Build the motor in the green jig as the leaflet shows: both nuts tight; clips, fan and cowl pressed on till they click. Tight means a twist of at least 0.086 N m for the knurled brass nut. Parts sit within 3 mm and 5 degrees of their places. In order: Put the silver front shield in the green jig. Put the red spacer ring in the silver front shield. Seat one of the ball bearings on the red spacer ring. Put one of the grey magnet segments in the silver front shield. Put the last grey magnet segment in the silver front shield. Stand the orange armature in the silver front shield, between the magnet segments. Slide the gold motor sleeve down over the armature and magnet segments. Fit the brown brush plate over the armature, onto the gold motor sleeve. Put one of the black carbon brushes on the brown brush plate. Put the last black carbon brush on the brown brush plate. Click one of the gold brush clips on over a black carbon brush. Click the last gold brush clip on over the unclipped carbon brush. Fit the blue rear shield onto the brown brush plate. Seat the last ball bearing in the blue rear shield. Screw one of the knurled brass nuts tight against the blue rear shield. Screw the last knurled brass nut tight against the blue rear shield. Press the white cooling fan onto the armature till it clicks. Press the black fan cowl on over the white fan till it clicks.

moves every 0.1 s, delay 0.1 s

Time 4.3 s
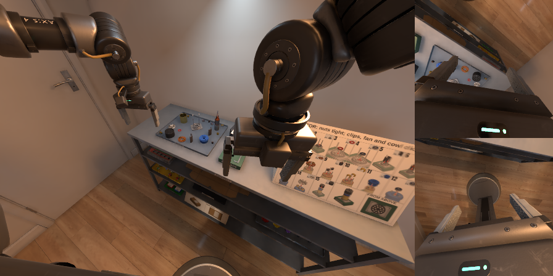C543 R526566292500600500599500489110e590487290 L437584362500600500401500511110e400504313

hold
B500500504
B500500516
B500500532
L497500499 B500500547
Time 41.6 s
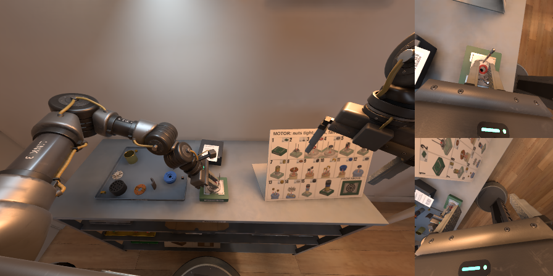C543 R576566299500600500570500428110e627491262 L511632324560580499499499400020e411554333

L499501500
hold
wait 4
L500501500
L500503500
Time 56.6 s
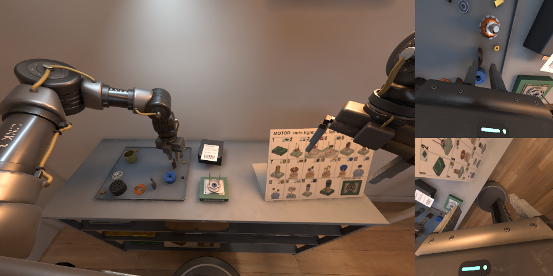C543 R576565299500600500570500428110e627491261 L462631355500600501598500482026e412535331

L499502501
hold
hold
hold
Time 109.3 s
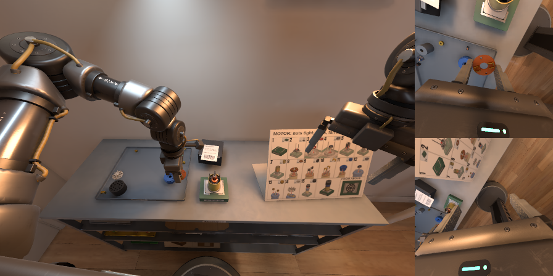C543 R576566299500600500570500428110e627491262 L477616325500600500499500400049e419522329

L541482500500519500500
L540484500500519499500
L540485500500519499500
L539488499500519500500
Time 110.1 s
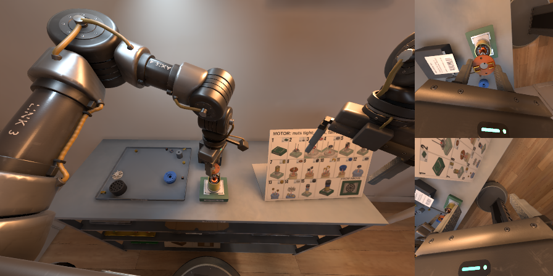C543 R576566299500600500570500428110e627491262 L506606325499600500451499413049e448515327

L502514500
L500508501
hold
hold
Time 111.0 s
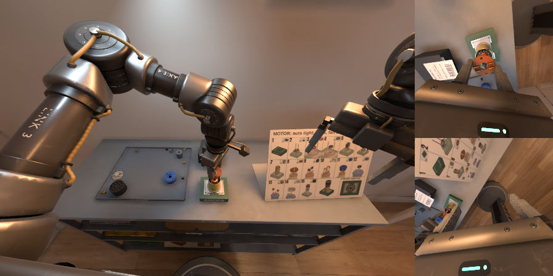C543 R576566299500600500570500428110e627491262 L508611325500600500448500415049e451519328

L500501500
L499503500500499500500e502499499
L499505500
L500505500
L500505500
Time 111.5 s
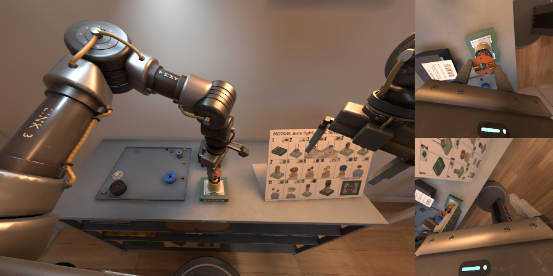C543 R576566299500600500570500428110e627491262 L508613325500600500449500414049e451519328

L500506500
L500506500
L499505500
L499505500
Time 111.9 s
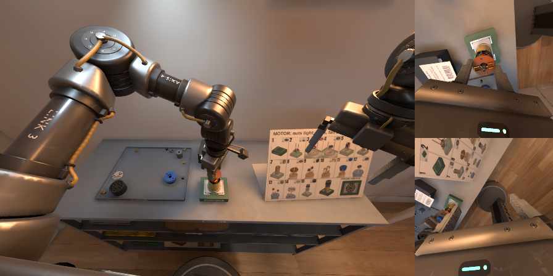C543 R576566299500600500570500428110e627491262 L508615325500600500449500414049e452520329

L500506500
L500506500
L500506500
L500506500
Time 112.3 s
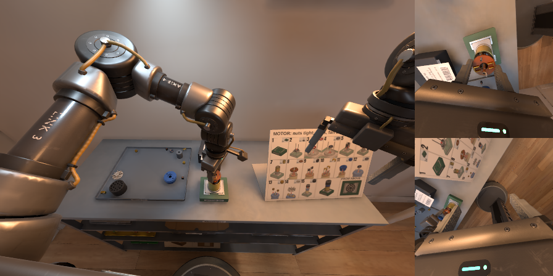C543 R576566299500600500570500428110e627491262 L508618325500600500449500414049e452522329

L500506499
L500505499
L500505500
L500506500
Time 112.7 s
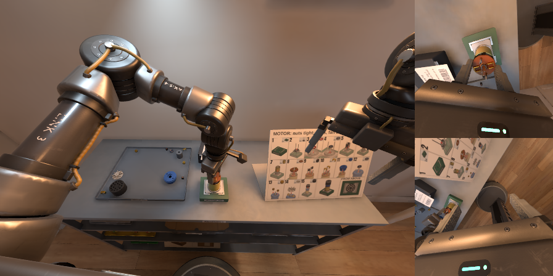C543 R576566299500600500570500428110e627491262 L508620325500600500449500414049e453524330

L500506500
L499506500
L499506500
L500505499
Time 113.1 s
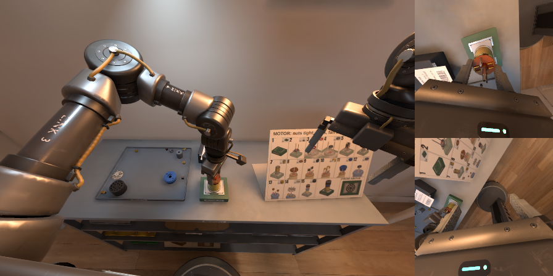C543 R576566299500600500570500428110e627491262 L508623325500600500449500414049e453526331

L500504500
hold
L500501500
hold
hold
L500500500
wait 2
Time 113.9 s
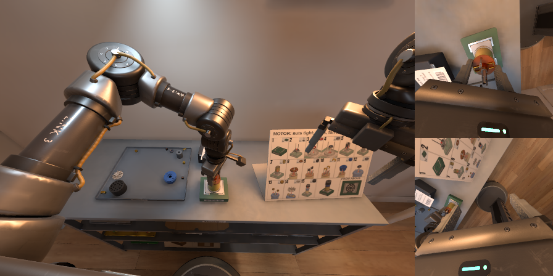C543 R576566299500600500570500428110e627491262 L508624325500600500449500414049e453527331

hold
L500500500500500500513
hold
hold
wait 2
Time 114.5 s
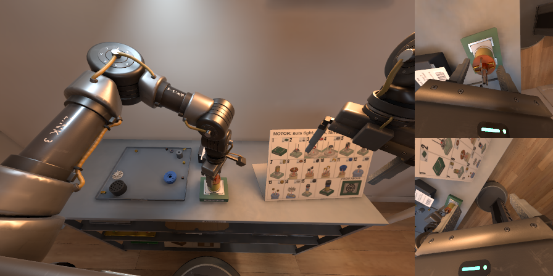C543 R576566299500600500570500428110e627491262 L508624325500600500449500414062e453527331

hold
L500496500
L500490500
L500480500
L499472500
L498467500
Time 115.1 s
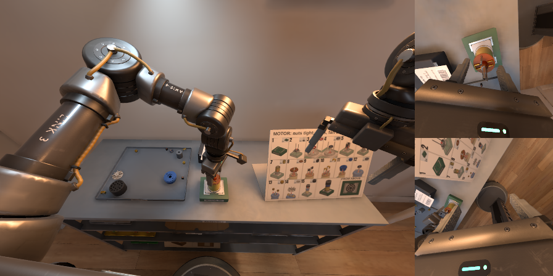C543 R576566299500600500570500428110e627491262 L508621325500600500449500414062e453524330

L496468501500498500500
L489480504500495500500
L479493508500492501500
L470508512500489501500
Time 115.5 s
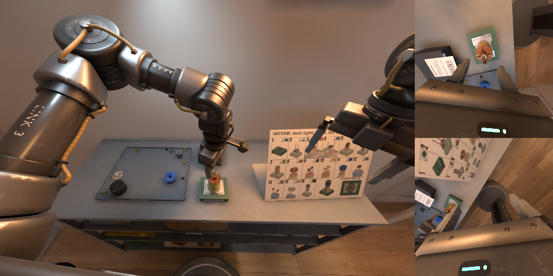C543 R576566299500600500570500428110e627491262 L507608325500600500450500413062e448516328

L464519515500486500460
L461527516499485500500
L460531516500485500500
L462534515500485500500e468523506
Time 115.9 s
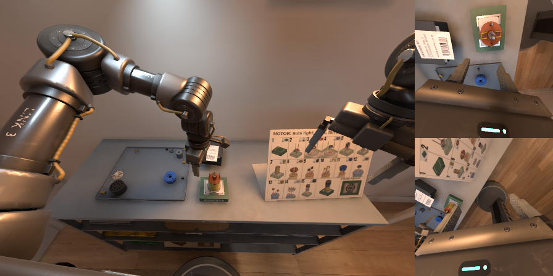C543 R576566299500600500570500428110e627491262 L494613330500600500466500406062e436521331

L465535513500486500500
L468535512500487500500
L473532511501489500500
L480525508501493500500
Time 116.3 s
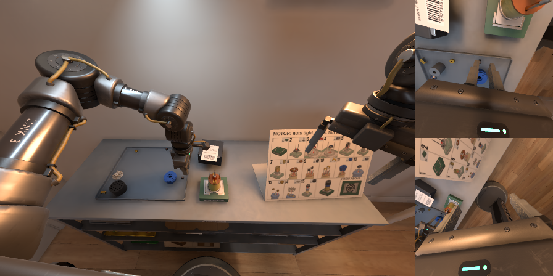C543 R576566299500600500570500428110e627491262 L477629337500600499489499401022e423532333

L488518505500496500500
L494511502500498500500
L498506500
L500503500
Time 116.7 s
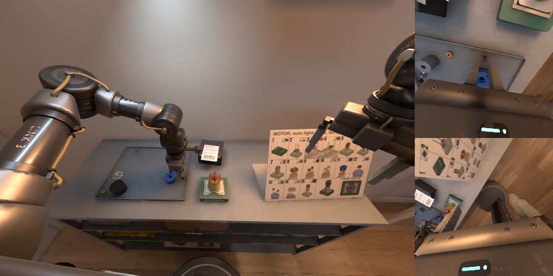C543 R576566299500600500570500428110e627491262 L472637339500600499496499400022e418538333

hold
hold
L500499500
hold
hold
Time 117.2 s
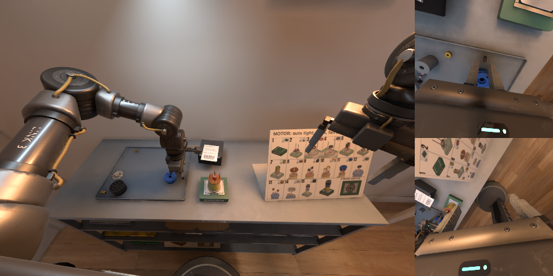C543 R576566299500600500570500428110e627491262 L471638339500600500496500400022e418539333

hold
L500502500500499500500
L500505499500498500500
L500508498500496500500
L500510498500495500500
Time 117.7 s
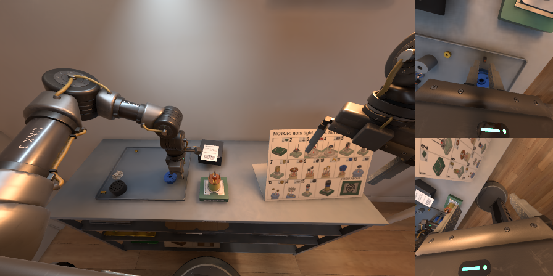C543 R576566299500600500570500428110e627491262 L471639339500600500498500400022e418540334

L500513499500496500500
L499514500
L499510500
L500506499
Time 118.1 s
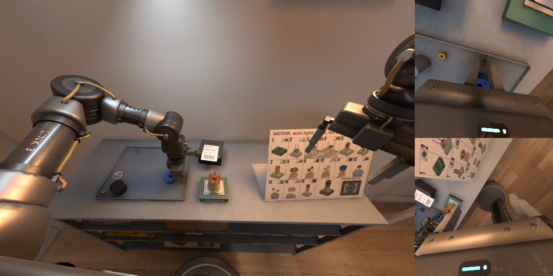C543 R576566299500600500570500428110e627491262 L471645339500600500503500400022e419544334

hold
hold
L500499500500500500478
hold
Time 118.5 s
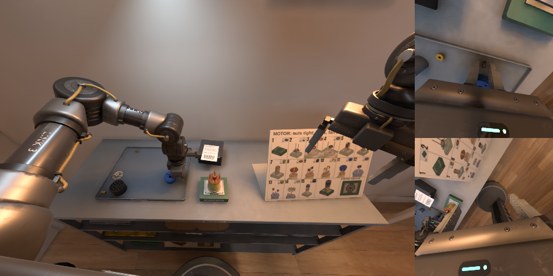C543 R576566299500600500570500428110e627491262 L471645339500600500503500400022e419545334

hold
hold
hold
hold
L500496500500499500500
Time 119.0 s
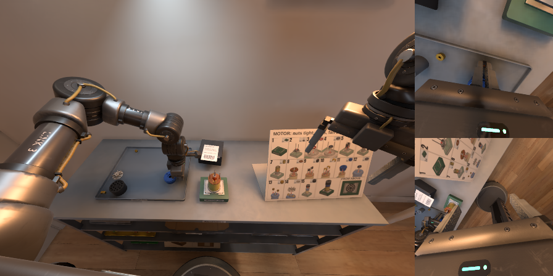C543 R576566299500600500570500428110e627491262 L471645339500600500503500400007e419545334

L502490499500498500500
L506480496499493500500
L512472493498486500500
L518466490497478500500e511477498
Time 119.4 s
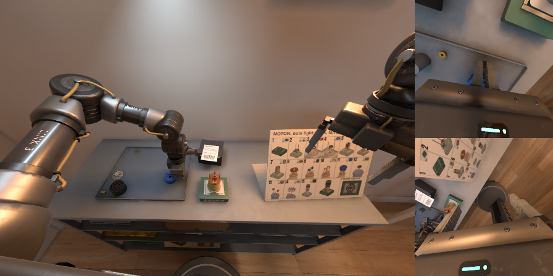C543 R576566299500600500570500428110e627491262 L472641338500600499507499400007e419542334

L524462486496471499500
L528463484496468499500
L528465484496467498500
L527469485496467497500
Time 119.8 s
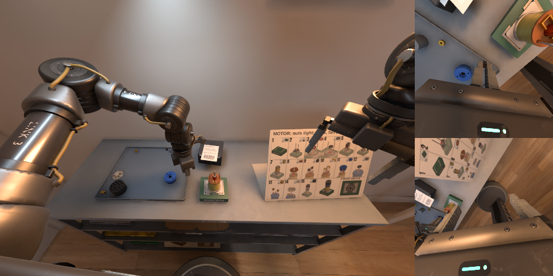C543 R576566299500600500570500428110e627491262 L481626333503600495544494410007e423533333

L528470485496466497500
L528473485496467497500
L529475486497467496500e509489498
L529478486498467496500e511489498
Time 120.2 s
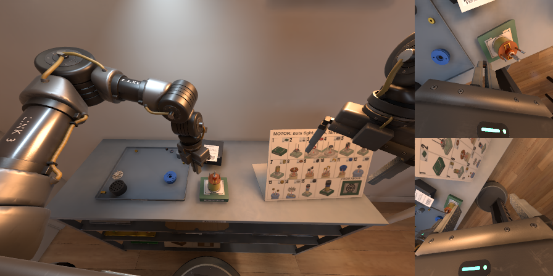C543 R576566299500600500570500428110e627491262 L493614327510599493580488441007e427528332

L527481487498467496500e513491498
L524488488499471496500
L520496491499477496500
L513509494499485497500
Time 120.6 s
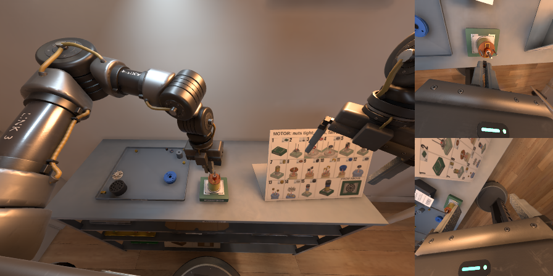C543 R576566299500600500570500428110e627491262 L504606321518598497597482483007e433525332

L507520497500491499500
L502524499
L501521500
L500514500
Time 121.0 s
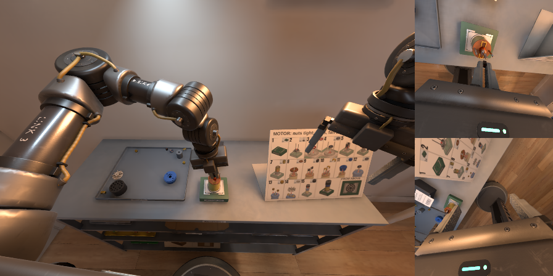C543 R576566299500600500570500428110e627491262 L508612320520598499598480498007e436530333

L499508499
hold
hold
hold
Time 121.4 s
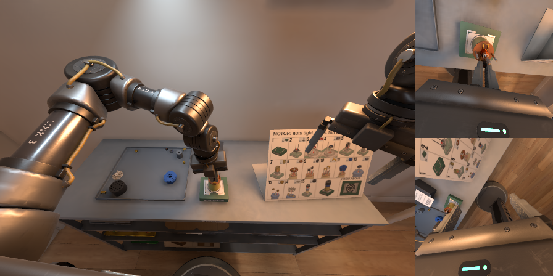C543 R576566299500600500570500428110e627491262 L508616319520598500598480498007e437533334

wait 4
L500501501
L500503501
L500505501
L500506501
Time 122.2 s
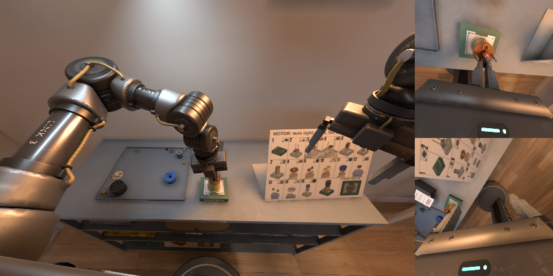C543 R576566299500600500570500428110e627491262 L508617320520598500598480498007e437533334

L500506501
L500505501
L500503500
L500502500
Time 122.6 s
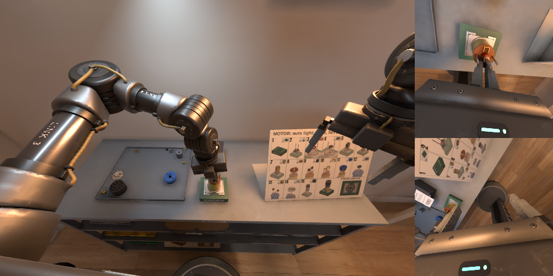C543 R576566299500600500570500428110e627491262 L508619320520598500598480498007e437535335

L500502500
L499502500
L498501500500500501500
L498500500500500506500
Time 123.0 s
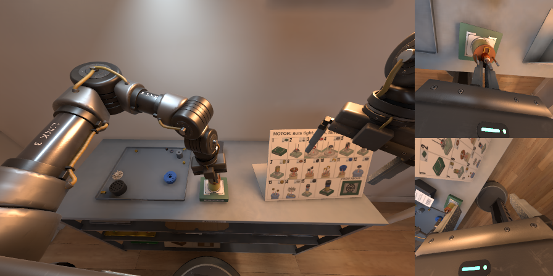C543 R576566299500600500570500428110e627491262 L508620320520598500598480498007e437536335

L500500500500500511500e528487496
L501500500500500514500e538479492
L502501500500499514500e538477490
L501502500
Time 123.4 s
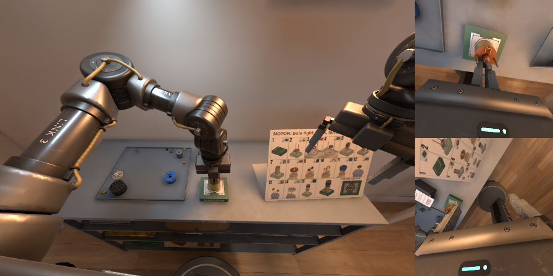C543 R576566299500600500570500428110e627491262 L508620320505600499600495498007e447531333

L500502500501500503500
L499502500
L499502500
hold
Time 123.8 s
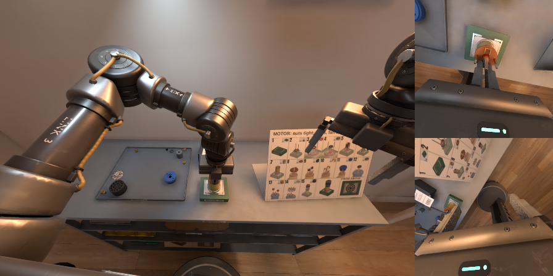C543 R576566299500600500570500428110e627491262 L508621320500600500600500499007e453528331

hold
L501501500500500500510
L500501500500500500508
hold
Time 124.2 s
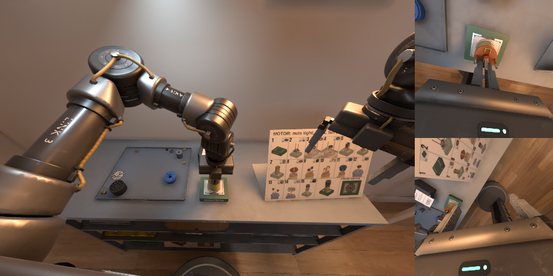C543 R576566299500600500570500428110e627491262 L508621320500600500600500499007e453528331

hold
hold
hold
L500496500
L500489500
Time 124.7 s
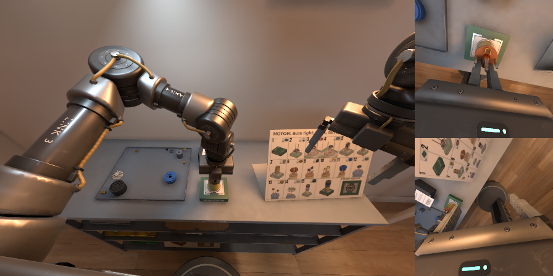C543 R576566299500600500570500428110e627491262 L508621320499600500600501499015e453528331

L500477500
L500468500
L497467502500502500500e492468489
L493473506499505500500e490468488
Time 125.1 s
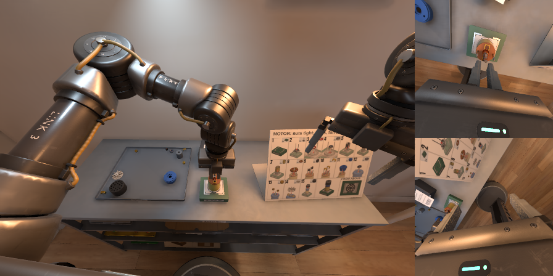C543 R576566299500600500570500428110e627491262 L508611320500600500600500498015e452522330

L484485516499512500500e482479493
L474496526500518500512e473492499
L466505534500523500500e468501503
L462510538500527500500e467505504
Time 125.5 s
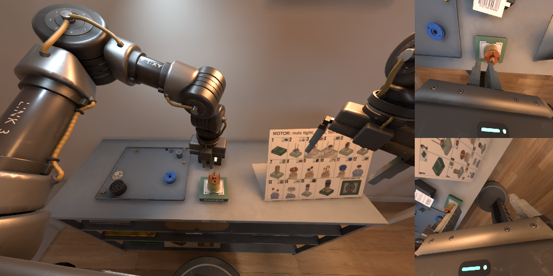C543 R576566299500600500570500428110e627491262 L500606328500600500598500479015e444513327

L460514539500528500500e467507504
L461516538500528500500e471508503
L461517538500528500500
L461519538500528500500
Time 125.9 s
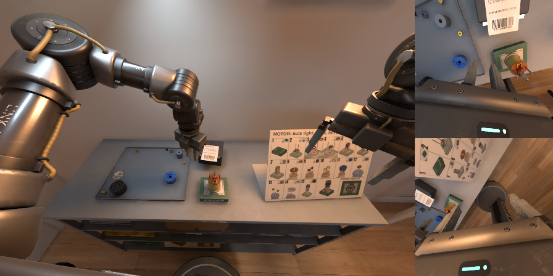C543 R576566299500600500570500428110e627491262 L486611342500600500585500447027e431516328

L461519537501527500500
L462520537501527500500
L462520537501527500500e484519504
L462521537500528500500e484525505
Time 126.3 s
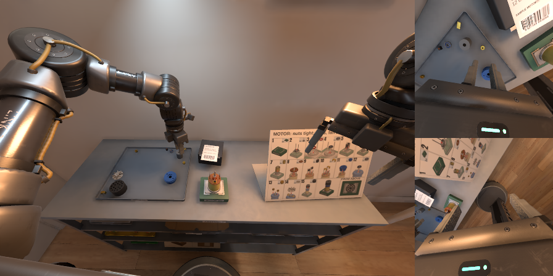C543 R576566299500600500570500428110e627491262 L470619358500600500557500418027e423521329

L462522537500527500500e484530506
L463523537501526500500e489530506
L465524534501525500500e494530506
L470523530501523500500e498527505
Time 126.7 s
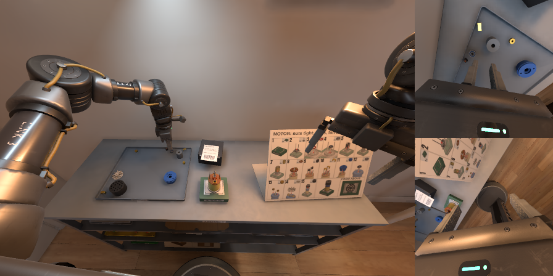C543 R576566299500600500570500428110e627491262 L452630376500600499517500402027e417533332

L476519524501518500500e502524505
L484515517501512500500e505518504
L492510509500507500500
L497506503
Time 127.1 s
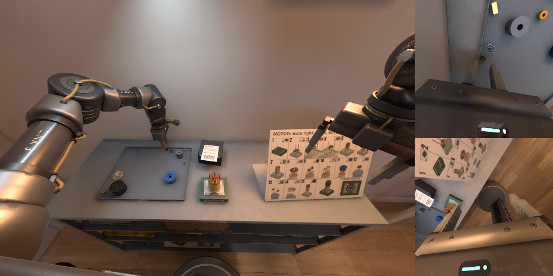C543 R576566299500600500570500428110e627491262 L443637385500600499494499400027e417543334

L500502501
hold
L500500500
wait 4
L500502500
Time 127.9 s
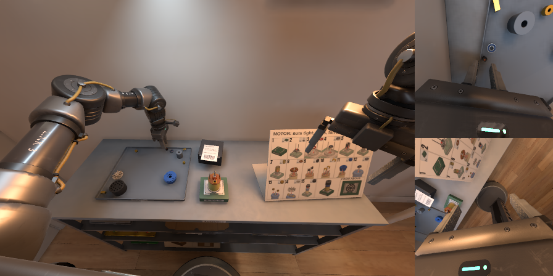C543 R576566299500600500570500428110e627491262 L442639385500600500493500400027e417544334

L500505500500501500500
L500510500
L500513499
L500514499
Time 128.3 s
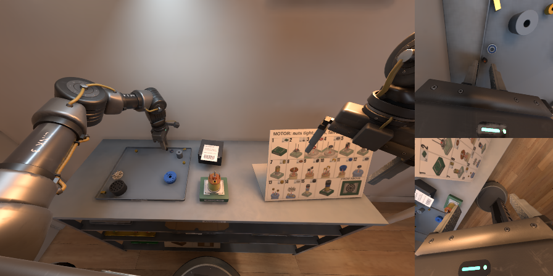C543 R576566299500600500570500428110e627491262 L442641385500600499492499400027e418545334

L500512500
L500508500
L500504500
hold
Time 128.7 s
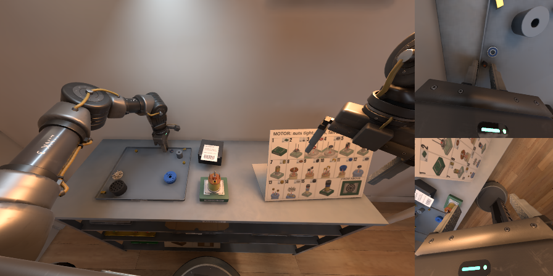C543 R576566299500600500570500428110e627491262 L442646385500600499492499400027e418549335

hold
L500500500501500500473
hold
hold
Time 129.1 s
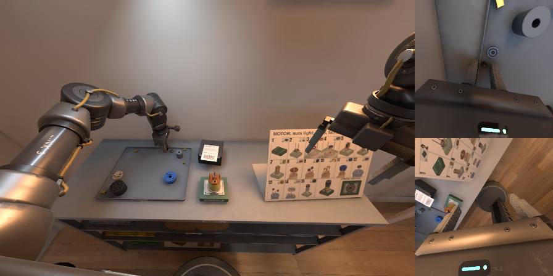C543 R576566299500600500570500428110e627491262 L442646385500600500492500400027e418549335

hold
hold
L500500499500501500500
hold
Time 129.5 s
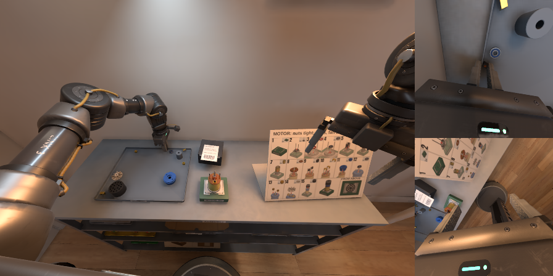C543 R576566299500600500570500428110e627491262 L442646385500600500493500400015e418549335

hold
hold
hold
hold
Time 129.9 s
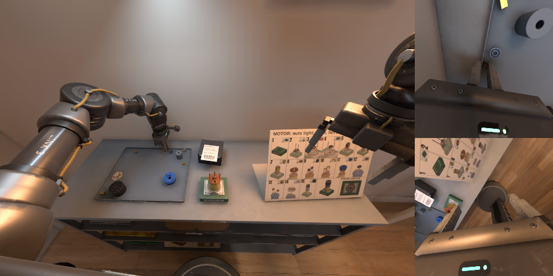C543 R576566299500600500570500428110e627491262 L442646385500600500492500400015e418549335

hold
hold
L499500501
hold
